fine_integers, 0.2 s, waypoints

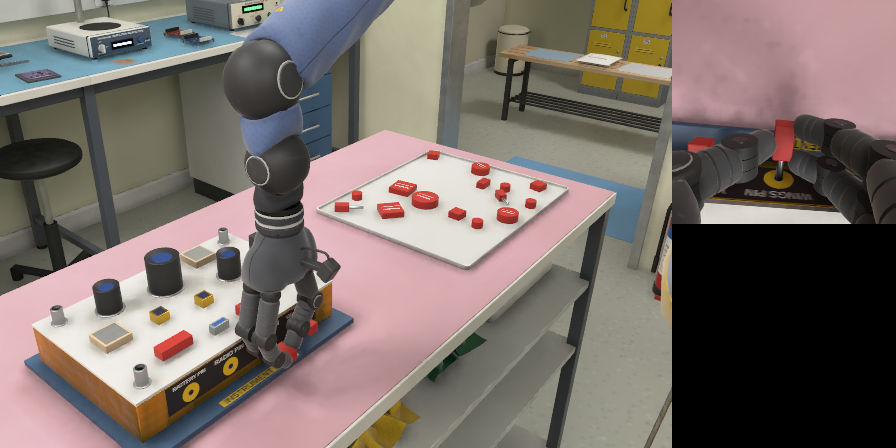R 603 77 56, -1 2 -100, 1 100 2, 10, tips 0 -17 175, 15 16 178, -15 14 178. Base. Camera 108 608 616, 54 -70 -46, -79 -61 0
60348,7710,5617,-111,-31348,-274,987,0,-1715,17548,1517,1603,17753,-1517,1442,17763,0,0,0

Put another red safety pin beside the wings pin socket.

61115,7616,5590,-112,-31361,-280,0,0,484,16521,1517,-35,17102,-1517,-396,16983,-3,-2,1
